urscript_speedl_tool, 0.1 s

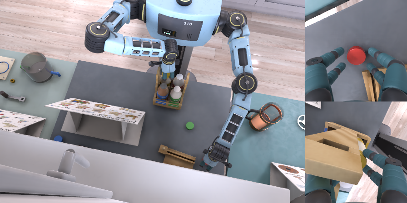R 84 1109 600, -1 100 1, -13 -1 99, 24, tips 20 -20 129, 19 21 130, -19 19 130, -19 -20 130. L 293 1256 190, -1 100 0, -54 0 -84, 46, tips 19 31 131, 19 -31 131, -19 -31 131, -19 31 131. Base. Camera 1286, 1 93 37, 100 -1 0

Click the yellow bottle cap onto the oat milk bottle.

speedl(in_tool([0.000, 0.000, 0.000, 0.00, 0.00, 0.00]), a=5) # right
rq_move(170) # right
set_thumb([0.000, -0.050, 0.011]) # right
set_index([0.000, 0.042, 0.001]) # right
set_middle([0.000, 0.061, 0.001]) # right
set_ring([0.000, -0.050, 0.001]) # right
speedl(in_tool([0.007, -0.001, 0.037, 0.00, 0.00, 0.00]), a=5) # left
rq_move(169) # left
set_thumb([0.000, 0.019, 0.010]) # left
set_index([0.000, -0.049, 0.010]) # left
set_middle([0.000, -0.049, 0.010]) # left
set_ring([0.000, 0.049, 0.010]) # left
set_base([0.000, 0.000, 0.00])
